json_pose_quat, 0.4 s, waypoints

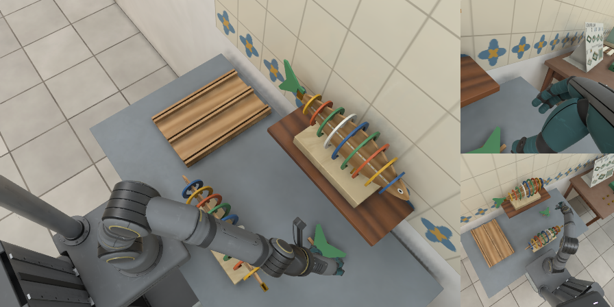R 452 -332 253, 47 16 -87, 35 -94 1, 51, tips 13 8 105, 18 71 106, 3 72 106. Base. Camera 179 -303 1145, 25 35 -90, 80 -60 -1
{"arm": {"position": [0.452, -0.332, 0.253], "rotation": [0.040, -0.951, -0.175, -0.253], "gripper": 0.051, "thumb": [0.013, 0.008, 0.105], "index": [0.018, 0.071, 0.106], "middle": [0.003, 0.072, 0.106]}, "base": [0.000, 0.000, 0.000]}

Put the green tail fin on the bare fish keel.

{"arm": {"position": [0.486, -0.329, 0.195], "rotation": [0.064, -0.897, -0.409, -0.155], "gripper": 0.081, "thumb": [0.012, -0.011, 0.103], "index": [0.018, 0.089, 0.104], "middle": [0.003, 0.089, 0.105]}}
